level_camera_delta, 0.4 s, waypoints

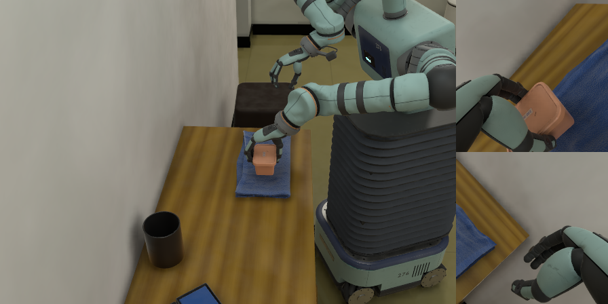R 132 704 1255, -19 98 -11, -98 -19 -4, 27, tips 13 19 104, 18 59 106, 3 59 105. L 60 759 978, 0 100 0, 99 0 -10, 44, tips 13 -10 104, 18 -67 105, 4 -67 105. Camera 838, -3 60 80, 100 4 0

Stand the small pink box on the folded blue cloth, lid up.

R500500500500500500501t500500500i500500500m500500500 L505513571501500500485t501487498i500509499m500506499
